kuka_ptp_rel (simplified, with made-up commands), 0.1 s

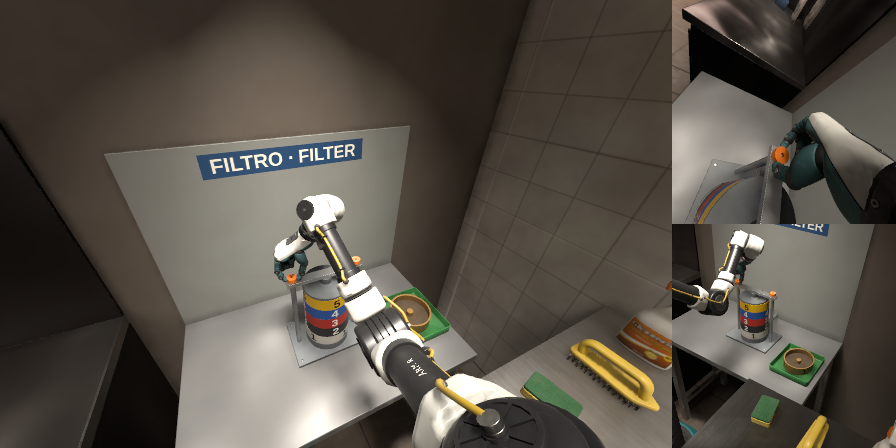R joints 42 24 87 56 -106 -44, 547 -296 298, -1 0 -100, 52 85 -1, 11, tips 15 29 123, 16 66 125, 7 44 63, -10 42 56, -22 41 52. Torso joints 444. Base. Camera 64 -61 790, 66 -54 -52, -63 -78 0

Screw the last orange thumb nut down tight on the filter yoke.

PTP_REL {A1 -2.22, A2 -1.37, A3 3.71, A4 -6.86, A5 1.94, A6 9.36}
GRIP(0.0)
